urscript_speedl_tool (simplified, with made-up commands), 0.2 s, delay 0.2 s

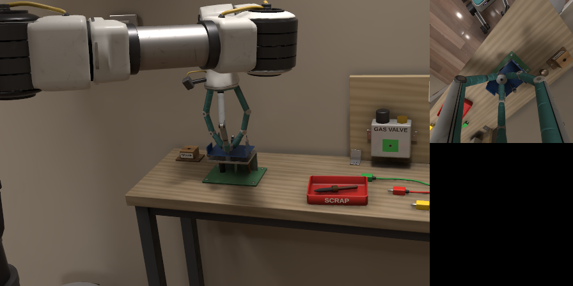R -18 498 1230, 0 100 0, 14 0 99, 20, tips 0 -16 198, 15 8 199, -13 8 199. Base. Camera 597, -4 37 93, 100 10 0

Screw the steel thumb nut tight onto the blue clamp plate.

speedl(in_tool([0.000, -0.002, -0.001, 0.00, 0.00, 0.50]), a=5)
rq_move(248)
set_thumb([0.000, 0.000, 0.000])
set_index([0.000, 0.000, 0.000])
set_middle([0.000, 0.000, 0.000])
set_base([0.000, 0.000, 0.00])
